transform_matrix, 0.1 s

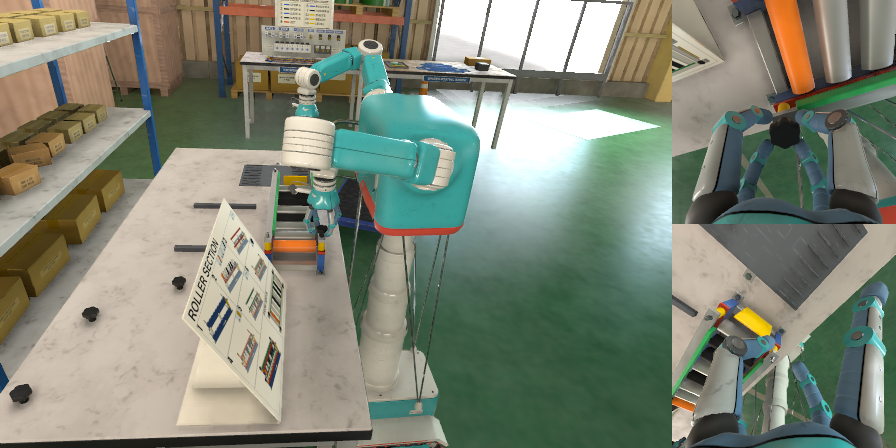R 273 -421 1068, 0 1 -100, -99 12 0, 32, tips 0 -23 123, 92 0 112, 0 23 123, -94 0 111. L 262 124 986, 0 0 -100, 40 -92 0, 39, tips 0 26 122, 26 0 123, 0 -26 123, -26 0 123. Base. Camera 386 1143 1586, -14 -86 -49, -99 12 6
right matrix: -0.118 -0.993 0.004 0.273 -0.993 0.118 0.006 -0.421 -0.007 -0.003 -1.000 1.068; gripper: 0.032; thumb: 0.000 -0.023 0.123; index: 0.092 0.000 0.112; middle: 0.000 0.023 0.123; ring: -0.094 0.000 0.111
left matrix: 0.916 0.401 0.000 0.262 0.401 -0.916 -0.003 0.124 -0.001 0.003 -1.000 0.986; gripper: 0.039; thumb: 0.000 0.026 0.122; index: 0.026 0.000 0.123; middle: 0.000 -0.026 0.123; ring: -0.026 0.000 0.123
base: 0.000 0.000 0.000

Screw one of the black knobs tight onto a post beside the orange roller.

right matrix: -0.118 -0.993 0.003 0.273 -0.993 0.118 0.006 -0.421 -0.007 -0.002 -1.000 1.068; thumb: 0.000 -0.022 0.123; index: 0.096 0.000 0.108; ring: -0.097 0.000 0.108
left matrix: 0.627 0.779 0.001 0.262 0.779 -0.627 -0.002 0.124 -0.001 0.002 -1.000 0.986; gripper: 0.040; thumb: 0.000 0.027 0.123; index: 0.027 0.000 0.123; middle: 0.000 -0.027 0.123
